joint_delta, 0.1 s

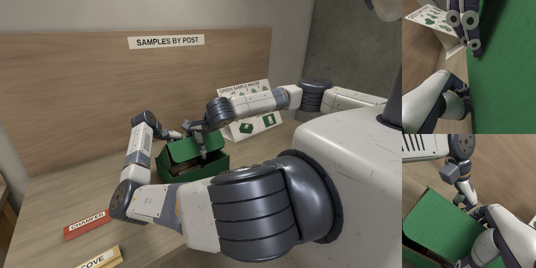R joints 94 -2 -93 91 47 -80 84, 540 176 142, 18 4 -98, 95 25 18, 96, tips 15 -12 123, 21 103 124, 4 103 124, -13 101 121, -27 96 106. L joints 54 32 -29 70 76 -81 -47, 661 233 59, 5 -7 -100, -46 88 -8, 0, tips 15 -43 124, 23 -50 125, 6 -49 124, -10 -41 60, -21 -41 54. Torso joints 667. Base. Camera -99 332 508, 87 -25 -43, -29 -96 -5

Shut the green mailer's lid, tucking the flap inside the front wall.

R491479528403595511406486t500511502i500493502m500494501r500499501l499503498 L501499500497500500498501t501489495i498506497m500505497r500499498l500499498 B500500500
